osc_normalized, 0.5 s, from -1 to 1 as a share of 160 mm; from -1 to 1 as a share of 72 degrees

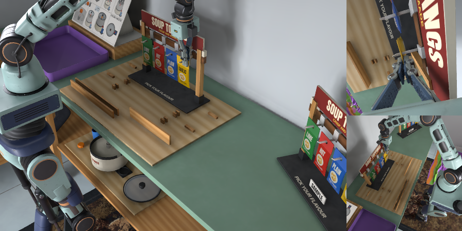R 621 -156 217, 8 0 -100, 100 3 8, 1. Base. Camera -392 -1250 1050, 53 61 -59, 76 -65 0

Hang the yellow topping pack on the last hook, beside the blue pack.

[0.059, 0.000, -0.008, 0.000, -0.009, 0.000, 1.00, 0.000, 0.000, 0.000]
